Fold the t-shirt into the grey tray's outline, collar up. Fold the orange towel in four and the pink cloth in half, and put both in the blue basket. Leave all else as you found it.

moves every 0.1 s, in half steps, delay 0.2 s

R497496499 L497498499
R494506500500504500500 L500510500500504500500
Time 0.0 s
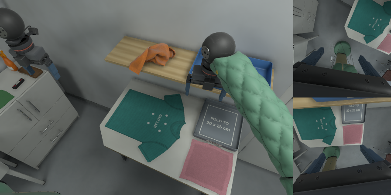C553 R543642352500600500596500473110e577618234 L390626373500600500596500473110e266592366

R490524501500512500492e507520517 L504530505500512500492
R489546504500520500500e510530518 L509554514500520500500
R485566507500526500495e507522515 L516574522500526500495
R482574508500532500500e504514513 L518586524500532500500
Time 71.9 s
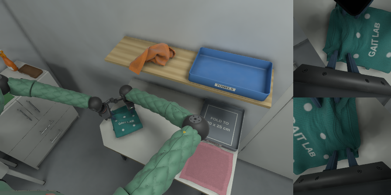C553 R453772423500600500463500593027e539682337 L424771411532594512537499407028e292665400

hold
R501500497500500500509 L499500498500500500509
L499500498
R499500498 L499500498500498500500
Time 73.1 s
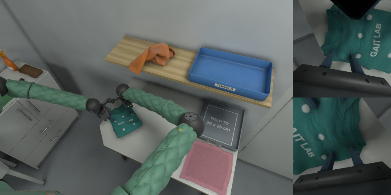C553 R447772426500600500450500587046e535682340 L420771410530594517550500413047e288667399

R472500511500480500500 L483500493500480500500
R472500511500482500500 L483498493500480500500
R470500512501482502500e468504523 L484500495500482500500
R470498512501482502500 L486500494500482500500
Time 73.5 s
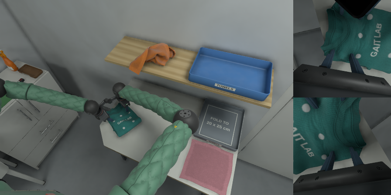C553 R441772429501600500438500578046e530682344 L416771410527594521562500422047e286668398

R470498512500482500500 L486498494501482502500
R470498510500482500500 L484498495501482502500e500506500
R471498507500482500500 L484500495500482500500e502506499
R469498508502482499500 L486500494500482500500
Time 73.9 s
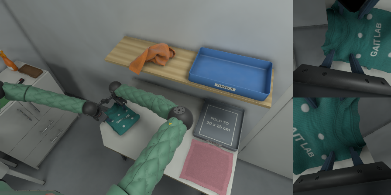C553 R435772432500600500429500571046e524681348 L413771409525594524571500430047e283670397

R469498508503480501500 L486498494500482500497
R468500504501480502500 L485498492501482502509
R468498504500482500500 L487498492501482502500
R468498504500482500500 L487498494500482500500
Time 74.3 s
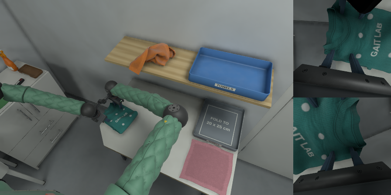C553 R429772434500600500420500560046e519681352 L409771408521594527580499440047e281671396

R470498503500484500500 L488498495500484500500
R472498503501486502500 L488498495500486500500
R477498501501488502500 L492500496501488502500
R485498499500492500500 L494500496501492502500
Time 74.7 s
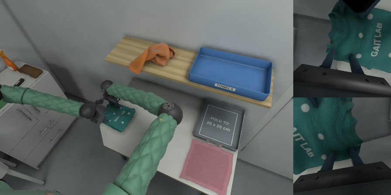C553 R421772435500600500412500548046e514682355 L406771407517594530588499453046e280673395

R493498498
hold
L501498497
hold
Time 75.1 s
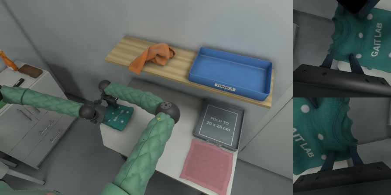C553 R418772436500600500410501543046e511682356 L405772407515594531590499457046e279674395

hold
hold
hold
hold
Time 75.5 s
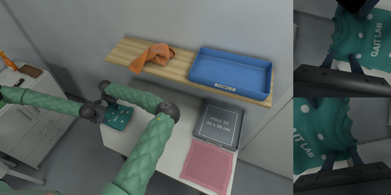C553 R418772436500600500410500543046e511682356 L405771407515594531590500457046e279674395

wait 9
R499494498 L499494498500500500503
R497476499501498502503 L497476499e501486502
R494458502500498500511 L494460500500500500512e494476500
R483458507493500490500 L483464506493500490500e465488484
R470470512484502478504 L472474511483500480504e433494469
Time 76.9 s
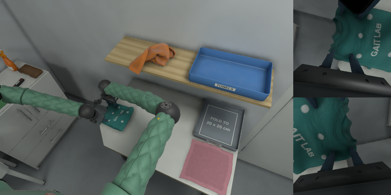C553 R418770436500600500410500543046e511681356 L404770407515594531590499457049e278672394

R466484511481502473500 L466486511479500473500
R472488511480500471504 L472492511480502471504
R478490509480500471500 L478494509480502471500
R482494508480502471504 L481494506480502471503
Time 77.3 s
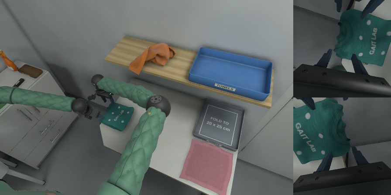C553 R413764438513599490411516543061e498676363 L399764409528594521589483458062e265670388

R482500508481502468500 L482498508481500468500
R480506509483500468503 L480508509483500468504e457524465
R480514509485500467500 L482516508485502467500e467528471
R482522508486500469500 L482524508485502467500e474538473
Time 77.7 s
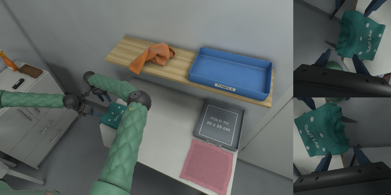C553 R408764441535590475418543539069e475675370 L394764412549587507582457462069e252673379

R483528506486500471500 L483528507484500471500
R487528506488500475503 L487526506488500475500
R490524503491500480500 L492522502491500480500
R496516499495500485500 L494516502493500485503
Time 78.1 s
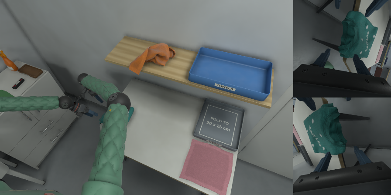C553 R403768443553578465429563533072e450681371 L389768414566575498570437467073e244679372

L500506500
R503500495499498498500 L503500497499500498500
hold
hold
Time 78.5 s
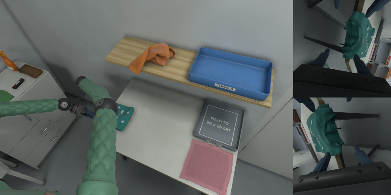C553 R401773444563567460439574529075e436688370 L387774415576565493560426471076e242687368

hold
hold
R508500493500500500512 L506500494500500500512
R518502490500500500531 L516502491500500500531
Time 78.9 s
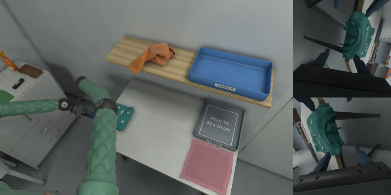C553 R401773444563567461439574528075e436688370 L388773415576564493560426471076e242687368

R530504488 L527504487
R535504485500500500522 L535504485500500500513
R536502482 L536502482e528508522
R536500482 L536500480
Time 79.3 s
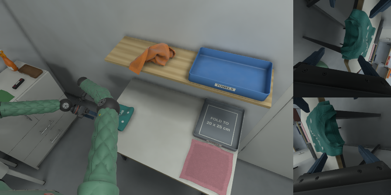C553 R404774443563567461439574528107e440687370 L391775414576564493560425472107e244688369

R534500481 L534500481
R534500481 L534500481
R536498480 L534498481
R536496480 L534496483
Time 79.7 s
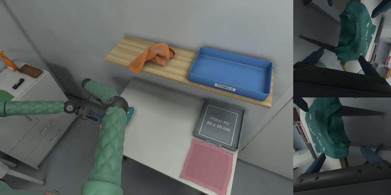C553 R411775441563567461439574528109e451686371 L397776411576564493560425472109e249688374

R532492483 L532492483
R527490485 L530490482
R521488487e499498503 L521488487
R514488491500500500488e490494503 L516488491501500502488e516500512
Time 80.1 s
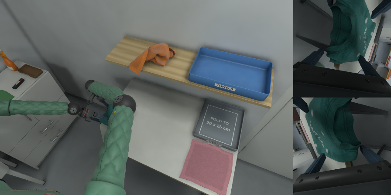C553 R418775437563567461439574528109e460683371 L405776408576564493560425472109e254687377

R505488496e482500502 L504488494e508500506
R497488499500502500474 L497486499500500500482e502506499
R494486500 L494486502e497506497
R494486500500500500481 L494486500500500500484
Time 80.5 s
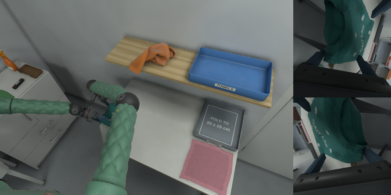C553 R422773435563567461439574528108e464680371 L408774406576565493561426471097e256685380

R494486502 L494488500
R492488502502500499486 L494490502502500499486
R492490501 L492492501
R490494501500500500486 L490494501500500500486
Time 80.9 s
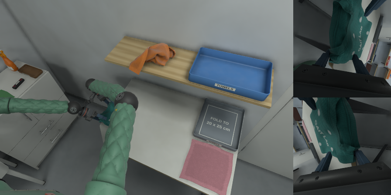C553 R421771436563567460440574528068e462679371 L407771406576564493560425472068e254684379

R490496501 L492496501
R492500501500500500490 L492498502501500502490
R494500502500500500490 L494500502501500502490
R494502502500500500490 L494502502500500500490
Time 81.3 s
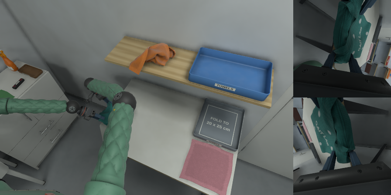C553 R419770437563567461440574529039e460679371 L405770407577564493560425471039e252684377

R494502500501500502490 L494502500500500500490
R494504500501500502490 L494502500500500500490
R496502499 L496502499
R497502499500500500490 L497502499
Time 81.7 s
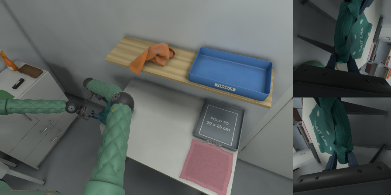C553 R417771438563567460440574529029e457680371 L403771408576564493560425471029e251685376

R499500498500500500490 L499500498
R501498497500500500490
R501496497500500500494 L501498497500500500490
R501498496502500499494 L503498497500500500490
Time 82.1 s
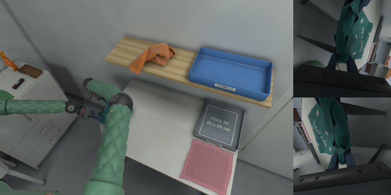C553 R416772438563567460439574529013e456681371 L402772409576564493560425471020e250686376

R501498496502500499494 L503498495501500502490
L501496496501500502493
L501498497500500500494
L501500497500500500494
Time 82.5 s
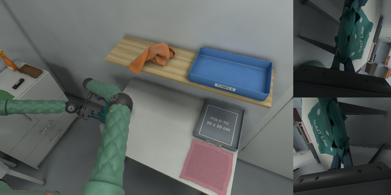C553 R416772438563567461440574529009e456681371 L402772409576564493560425471013e250686376

L499500498501500502495
L501500497501500502495
L501500497501500502495
hold
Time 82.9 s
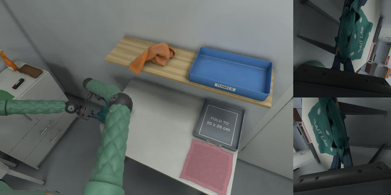C553 R416772438563566460440575529009e455681371 L402772409577564492560425471010e250686375

hold
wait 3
R503484495501500504500 L500486494502500506500
R503466491502500508500 L501468491503500510500
R506444486506502513500e528450503 L502448487506502513500e509452516
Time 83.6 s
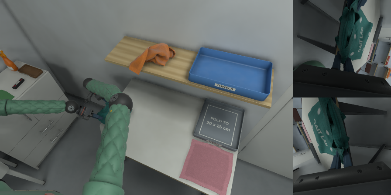C553 R416772438563567460440574529009e455681371 L402772409576564493560425471010e250686375

R508434479507504517500e539434502 L505434482509504516500
R513428475508506518500 L505428477510506518500
R516432472510508518500 L508434474508508518500
R519436469510510518500 L512438471510510518500
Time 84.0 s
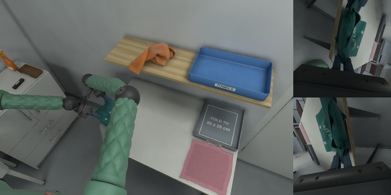C553 R417760435556574463433567533009e466668372 L402760406569572495567433466009e251675378

R524442465510512518500 L515440468512512517500
R530446463510514518500 L516446465510512518500
R533446460510514518500 L518448465511512520500
R535450457510514518500 L520450464512514517500e542456526
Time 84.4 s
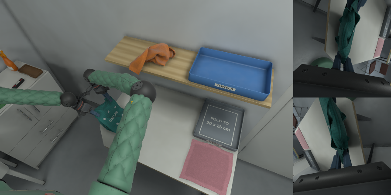C553 R421747428542584466428554543008e485658368 L404747400559581496572446456009e253665380

R536452457510516518500 L524450463511516515500
R538452456511516515500 L523454467511516515500
R538454456511518515500 L524456469511518515500
R538456456511520513500 L525458473511518515500
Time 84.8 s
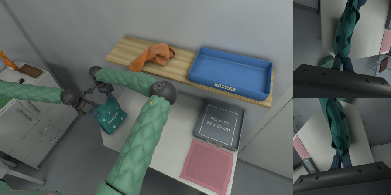C553 R429736419527591469427540555008e506651360 L409737393548588497572459445009e260655385

R541456457511520513500 L526456477511520515500
R539458458511520513500 L527456479511522513500e549460522
R537460459510522511500 L525458479510522511500e546466519
R535462459509522510500 L522460483511522509500e545472515
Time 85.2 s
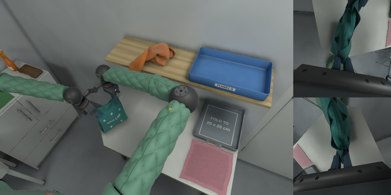C553 R436728411515595474432529567008e525646349 L413729388539592499568470433009e270647390

R535462464509522510500e558512452 L520464485511522509500e540470514
R535464464509522510500 L520466485509522510500e540474514
R536468463509524510500 L522466484509524510500e542476514
R535470466509524508500 L522470484509524508500e542478512
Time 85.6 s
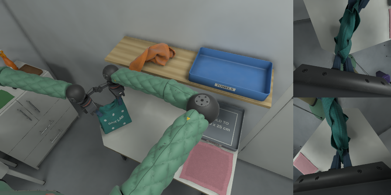C553 R445719402502598481443517581008e540645337 L419720384531595501556482419009e279638393

R536472463506524506500 L522472484509524508500
R538474462506524506500 L524474484508524506500
R541478464506526506500 L527478485508524504500
R541482464506526504500 L531482484506526504500
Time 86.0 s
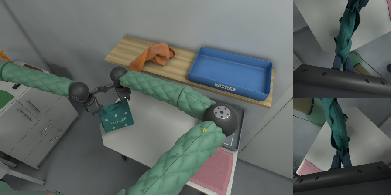C553 R453713394494599488458509591008e552644324 L424714381525597502541491409009e288631395

R542484461503526503500 L532484483506526504500
R544486461503524503500 L535488485505526503500
R547488462503526503500 L539488485504526501500e548496512
R547490462503526501500 L542488488503526501500
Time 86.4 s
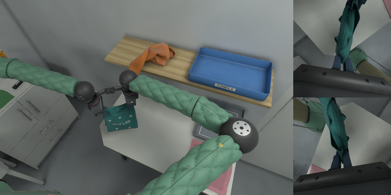C553 R463710386489599493477504597008e563644309 L431710378522597502524496403009e296628397

R547490462503526501500 L545488490503526501500
R547490464503526503500e528504438 L548490491503526501500
R549490463501526502500 L550492492503526501500
R549490463501526502500 L550492492503526501500
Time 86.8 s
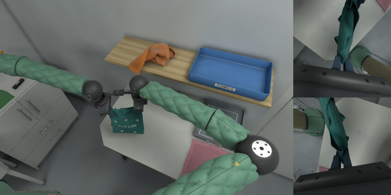C553 R473708379486599498494501600008e571645294 L440709376521598499506498400009e307627399

R547492464503526501500 L551494494503526501500
R546494466502524499500 L549494495503524501500e559510508
R540496468500522500500 L545494496502522499500e554508506
R530496476500516500500 L535494497502516499500
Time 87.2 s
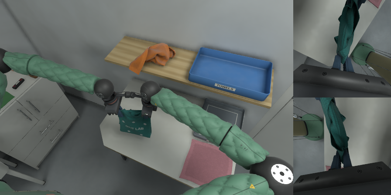C553 R485707370484599503516500599008e578646277 L454707375519598496484500401009e320628402

R520496483499510498500 L522498497500512500500
R508496493499506498500 L510498497
R499496498
hold
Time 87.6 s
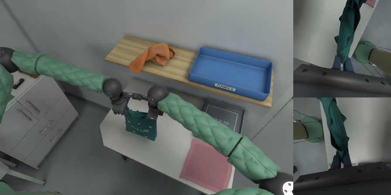C553 R492707366485599504526500597008e581648267 L461707374518598495473500404009e329628402

hold
hold
hold
hold
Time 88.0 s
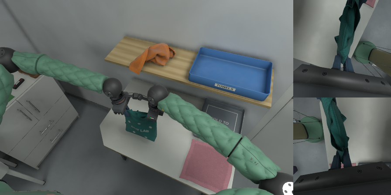C553 R492707366485599504527500596008e581648266 L461707374519598495473500404009e329628402

R496498499 L494496500
hold
R496496499
hold
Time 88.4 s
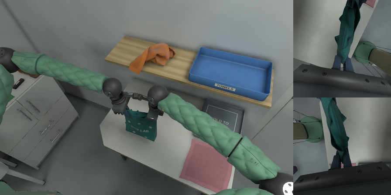C553 R492707366485599504527500596008e581648267 L461707375518598495473500404009e329628402

hold
hold
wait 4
B500497499
B500490497
